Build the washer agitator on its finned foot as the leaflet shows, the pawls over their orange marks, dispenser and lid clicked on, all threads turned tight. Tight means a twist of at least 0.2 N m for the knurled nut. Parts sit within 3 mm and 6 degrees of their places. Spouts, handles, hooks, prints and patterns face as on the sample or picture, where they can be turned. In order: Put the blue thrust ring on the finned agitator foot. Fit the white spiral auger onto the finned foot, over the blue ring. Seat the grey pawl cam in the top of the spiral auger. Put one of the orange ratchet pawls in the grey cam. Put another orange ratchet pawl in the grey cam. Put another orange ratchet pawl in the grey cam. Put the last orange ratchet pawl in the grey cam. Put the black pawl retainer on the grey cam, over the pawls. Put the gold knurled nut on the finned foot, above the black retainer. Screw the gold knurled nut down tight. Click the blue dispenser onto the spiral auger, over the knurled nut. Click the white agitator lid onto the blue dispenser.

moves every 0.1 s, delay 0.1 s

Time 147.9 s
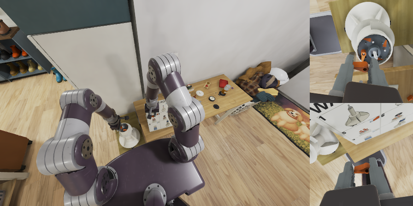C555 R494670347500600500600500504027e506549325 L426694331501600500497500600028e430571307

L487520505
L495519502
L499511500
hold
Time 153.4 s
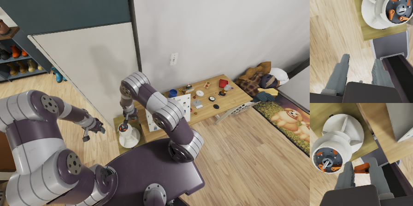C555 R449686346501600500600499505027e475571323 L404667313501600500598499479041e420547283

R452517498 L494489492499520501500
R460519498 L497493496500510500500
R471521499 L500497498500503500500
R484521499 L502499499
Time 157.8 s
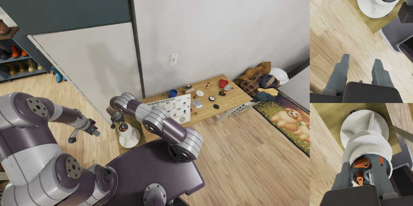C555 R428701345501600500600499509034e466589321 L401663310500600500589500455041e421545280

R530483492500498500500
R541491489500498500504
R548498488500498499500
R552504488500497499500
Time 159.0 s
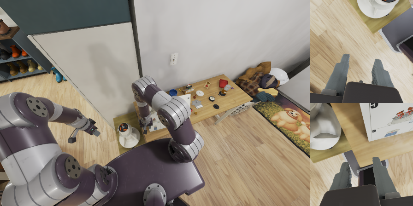C555 R487703334499600500598501520038e495577328 L401663310500600500589500455041e420545280

R553509499500497499500
R552509502500497499500
R552509503501497499500
R552510505501497499500
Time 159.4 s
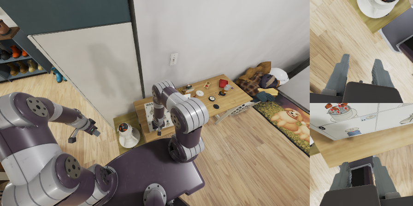C555 R510707333499600500597501524038e515582327 L401663311500600500589500455041e420545280

R552509505500498499500
R553509506500498498500 L501499499
R553509509501497498500
R552509509501497499500
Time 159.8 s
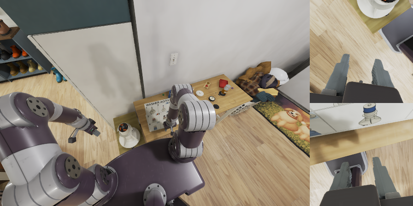C555 R532712335499600500596501528038e535587328 L401663311500600500589500455041e420545280

R553509511500497498500
R553510512500498498500
R553509513501498498500
R552509514500497498500
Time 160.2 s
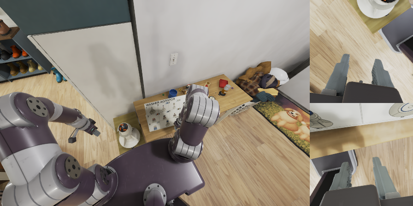C555 R555717339499600500595501532038e555591332 L401663311500600500589500455041e420545280

R549509514500497498500
R542508513
R531505510500499499500
R519502506500499499500
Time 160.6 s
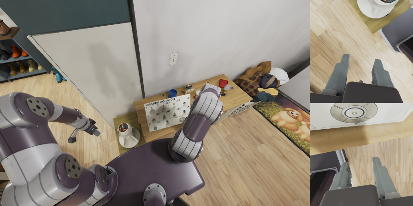C555 R573721344499600500594501535038e570595338 L401662311500600500589500455041e420545280

R509500503
hold
hold
hold
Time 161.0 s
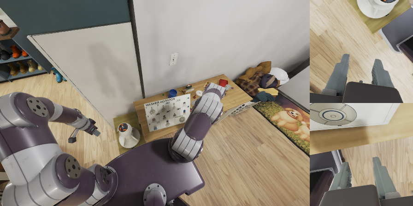C555 R577721345500600500593500536038e572595338 L401663311500600500589500455041e420545280

hold
hold
R499499500
hold
hold
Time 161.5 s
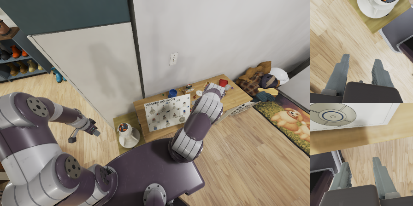C555 R577721345500600500593500536038e572595338 L401663311500600500589500455041e420545280

hold
B500498500
B500492500
B500483500
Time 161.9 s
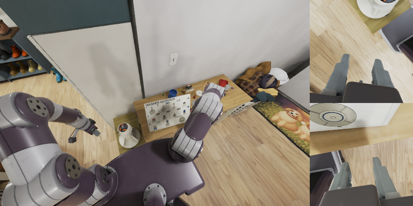C555 R577721346500600500593500536038e573596338 L401663311500600500589500455041e421545281

B500474500
B500466501
B500459501
B500452500
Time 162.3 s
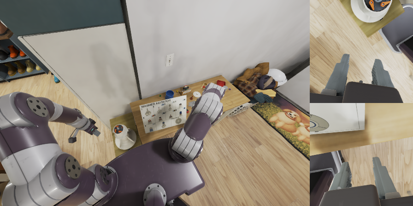C555 R577721346500600500593500536038e572596338 L401663311500600500589500455041e421545280

B501447500
B501442501
B500438501
B500435501
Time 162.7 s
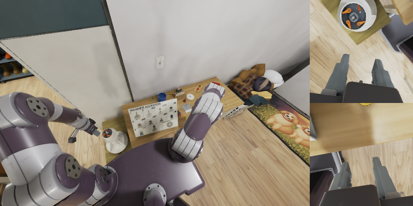C555 R577721346500600500593500536038e572596338 L401663311500600500589500455041e421545280

B500435501
B500436501
B501436501
B501439501
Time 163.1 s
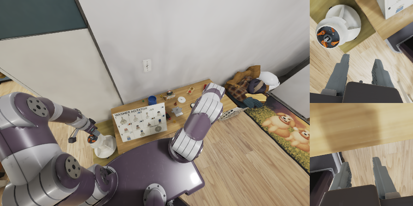C555 R576721346500600500593500536038e571595338 L401662311500600500589500455041e419545280

B500442501
B500447500
B500452500
B500460501
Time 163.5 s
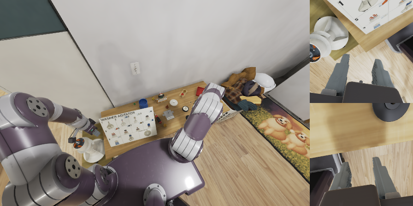C555 R576722345500600500593500536038e571595338 L400662310500600500589500455041e419545280

B500467501
B500475500
B500483500
B501492500
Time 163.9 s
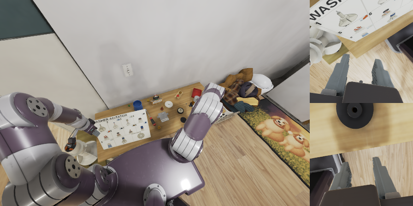C555 R576721345500600500593500536038e570595337 L400662310500600500589500455041e418545280

B506499500
B519501500
B533500500
B541500500
